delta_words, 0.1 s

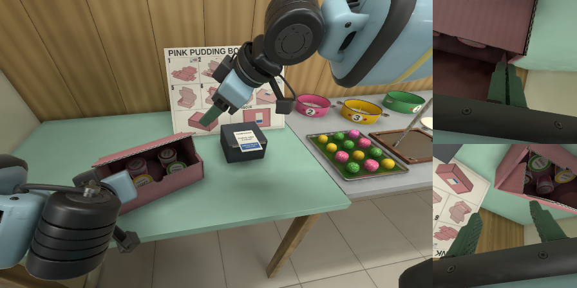R -9 197 352, -51 78 36, -36 19 -91, 67. L -237 313 240, -42 56 72, -85 3 -52, 2. Base. Head -16 40. Camera 406, 0 64 77, 100 0 0

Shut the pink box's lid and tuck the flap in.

R left 17 up 1 tipnear 1 ccw 8 tipright 5 open 5 L right 0 tipaway 0 close 2 B500500500 E500500
